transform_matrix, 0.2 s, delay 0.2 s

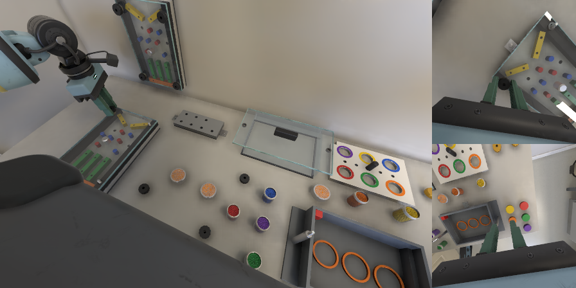R 372 -367 182, 0 0 -100, 0 -100 0, 26. L 458 499 56, 5 -10 -99, -88 -47 0, 25. Base. Camera 209 30 430, 55 24 -80, 40 -91 0
right matrix: 1.000 0.000 0.004 0.372 0.000 -1.000 0.000 -0.367 0.004 0.000 -1.000 0.182; gripper: 0.026
left matrix: 0.463 -0.885 0.053 0.458 -0.879 -0.466 -0.101 0.499 0.114 0.000 -0.993 0.056; gripper: 0.025
base: 0.000 0.000 0.000

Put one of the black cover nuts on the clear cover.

right matrix: 1.000 0.000 0.004 0.373 0.000 -1.000 0.000 -0.367 0.004 0.000 -1.000 0.182
left matrix: -0.442 -0.896 -0.045 0.459 -0.891 0.444 -0.096 0.498 0.106 -0.002 -0.994 0.056; gripper: 0.016
